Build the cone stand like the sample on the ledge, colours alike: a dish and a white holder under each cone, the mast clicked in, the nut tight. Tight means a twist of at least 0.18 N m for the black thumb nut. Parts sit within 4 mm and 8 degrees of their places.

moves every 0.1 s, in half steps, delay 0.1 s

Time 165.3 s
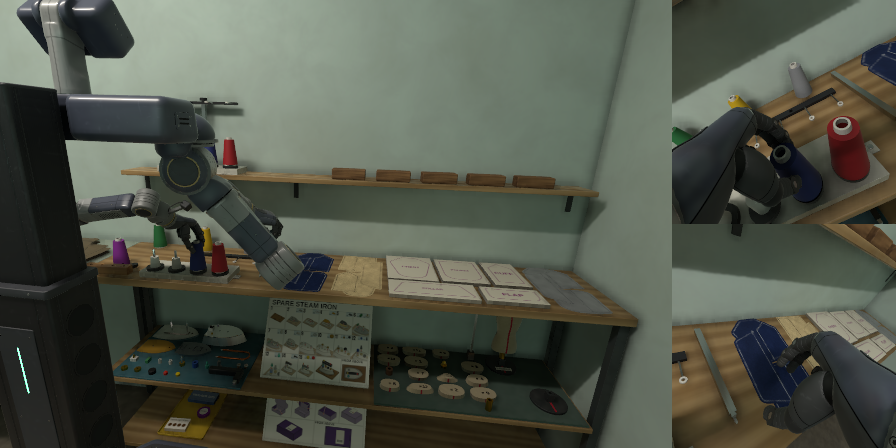C516 R441591527500595531582483555052t515513625i524579625m506580625r490540566l479539559e467581443 L381602530526596511489514402032t515479624i524432625m507432625r490457556l478458550e288575503

Le521558432
L500498500e527552430
Le531548428
Le535542428
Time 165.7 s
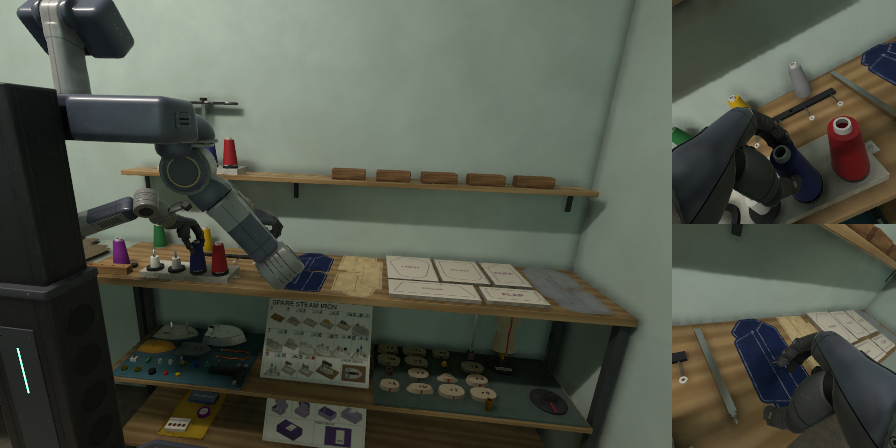C516 R441591527500595531582483555052t515513625i524579625m506580625r490540566l479539559e467581443 L381602530526596511489514402032t515479624i524432625m507432625r490457556l478458550e292587488

Le537536430
Le539530434
Le539524438
Le536518446
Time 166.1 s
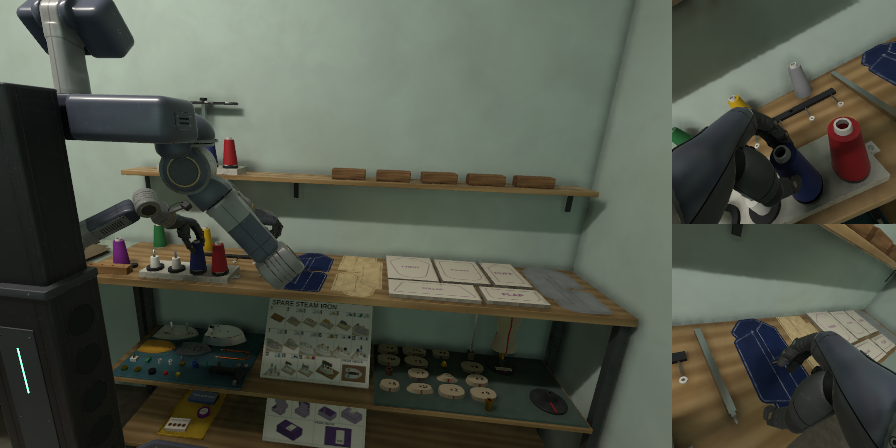C516 R441591527500595531582483555052t515513625i524579625m506580625r490540566l479539559e467581443 L381602530526596511489514402032t515479624i524432625m507432625r490457556l478458550e300595473

L498500498t502479495i499509498m499511497e526510460
Lt500496500i500502500m500502500e512504480
R490502514 L498500498t500501500i500499500m500499500
R474508552e489502564 Lt500502500i500497500m500498500
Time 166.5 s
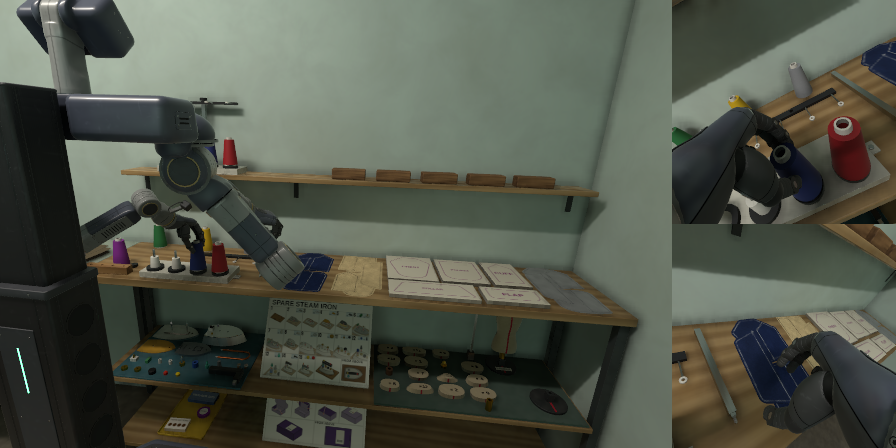C516 R441591526500595531582483555052t515513625i524579625m506580625r490540566l479539559e467581443 L381602530526596511489514402032t515479624i524432625m507431625r490457556l478458550e306598464

R457512584500500498500e481496598 L496488498t500503500i500496500m500496500
R451514594500500496500e475490604 L488462496t500505500i500494500m500494500r500501502l500501501
R453516594e473486596 L476442496t500510500i499488500m500487500l501503503
R453516592502500498500e469482590 L460440498500504502500t500508500r500500505l500501504
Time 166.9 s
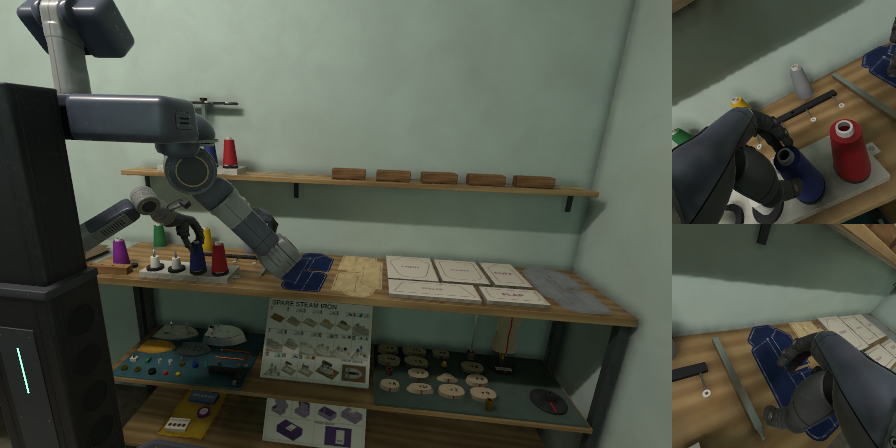C516 R435593539500595531582482555052t515513625i524579625m506580625r490540566l479539559e463580461 L380600530526596511489515402039t515482625i525428625m507428626r490457556l478458550e305597467

R453514592502500496500e465476586 L440452505498508506500t500504500m500493500r500501504l501502504
R453512594e461472582 L420472515498510508500r500501507l501500505
R453514594502500498500e457470578 L408488523498510510500i500499500
R455512594e453468572 L404496527498510510500r500501504l500500503
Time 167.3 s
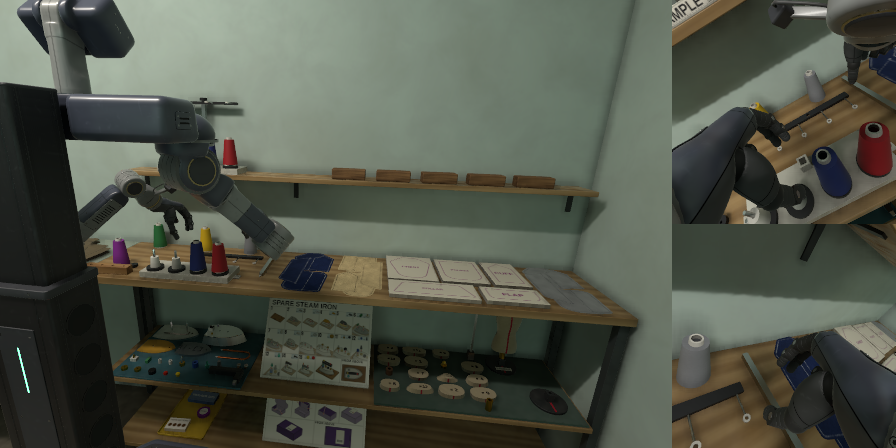C516 R424598563503595530581480555052t515513625i524579625m506580625r490540566l479539559e455575480 L367588531523597509484513402058t515490625i524417625m507417626r490459561l479461556e302596471

R457508594e447464568 L404502527498512510500r500500502l500500502
R459498596500500506500e445458566 L404506527500512510500
R467492580500500508500e452460554 L404508527500512510500r500500501
R484492542 L406510529498512510500
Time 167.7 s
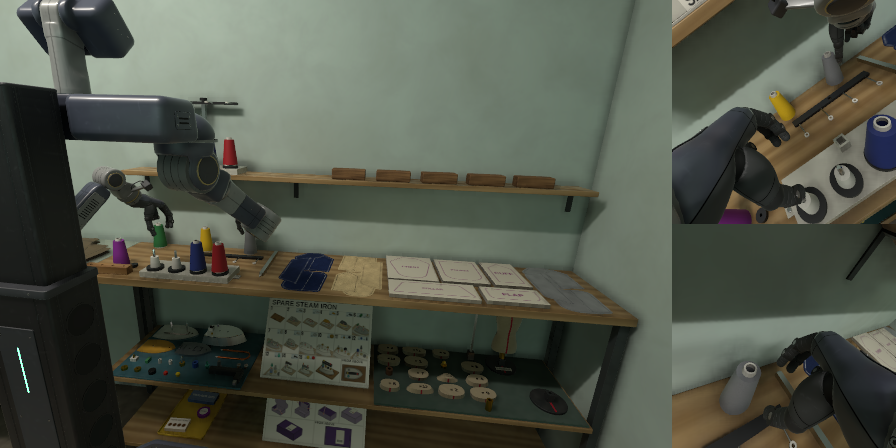C516 R414600584502595530582482555052t515513625i524579625m506580625r490540566l479539559e444567496 L346589537517598506474511404058t515490625i524417625m507417626r490460566l478461559e299597465

L408512529498512510500
R504496498 L408512527500510510500
L408514527500510510500
L408518529498510510500
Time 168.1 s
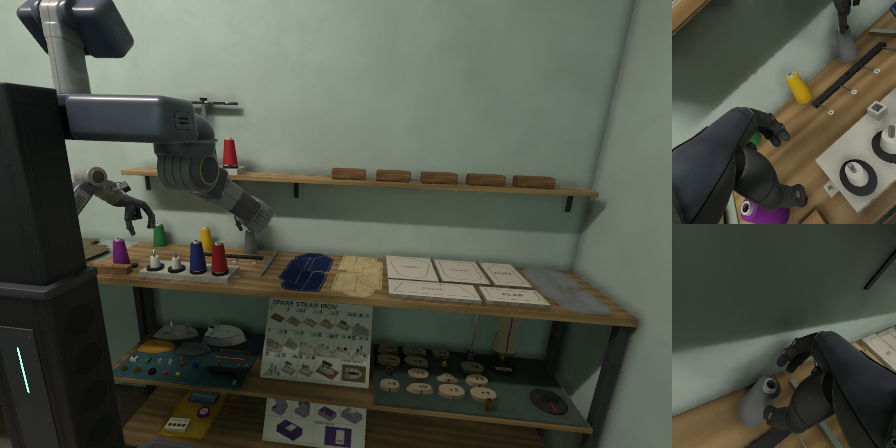C516 R412599589500595530582483555052t515513625i524579625m506580625r490540566l479539559e440565499 L325591544510599504465507406058t515490625i524417625m507417626r490460566l479461559e294596465

L408522529498512510500
L412530527500512510500e462486506
L430530521500510508500e470488502
L464516510
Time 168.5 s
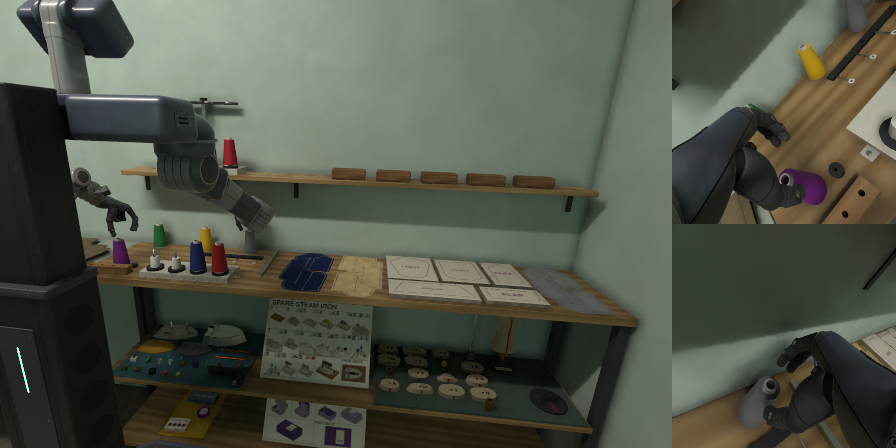C516 R412599589500595530582483555052t515513625i524579625m506580625r490540566l479539559e441565499 L307596550504600502458504409058t515490625i524417625m507417626r490460566l479461559e286593466

L492502502
hold
hold
hold
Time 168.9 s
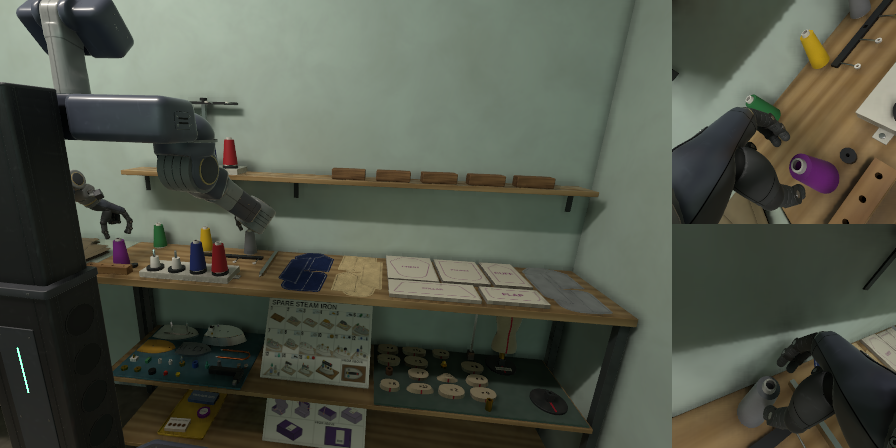C516 R412599589500595530582483555052t515513625i524579625m506580625r490540566l479539559e441565499 L300599552502600502455502411058t515490625i524417625m507417626r490460566l479461559e284592466

hold
hold
L502500498
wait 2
R500528506
R502554512502500502500
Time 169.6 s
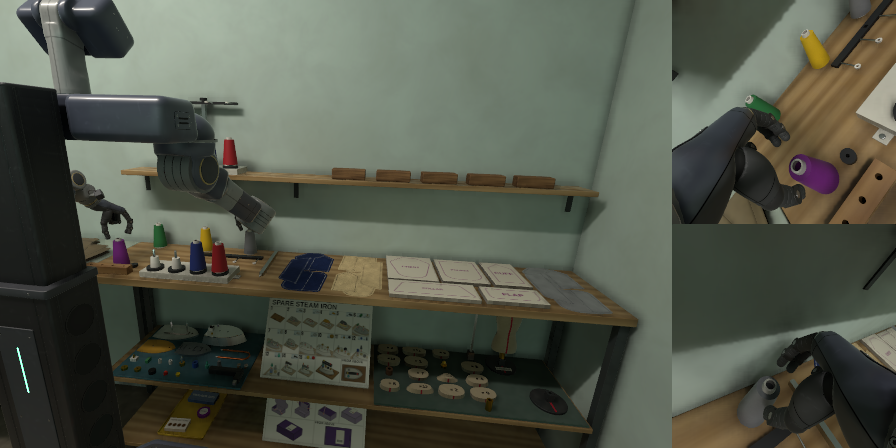C516 R412599589500595530582483555052t515513625i524579625m506580625r490540566l479539559e441565499 L300599553502600502455502411058t515490625i524417625m507417626r490460566l479461559e284592466

R502552512
R502532508
R500514502 L502498496
hold
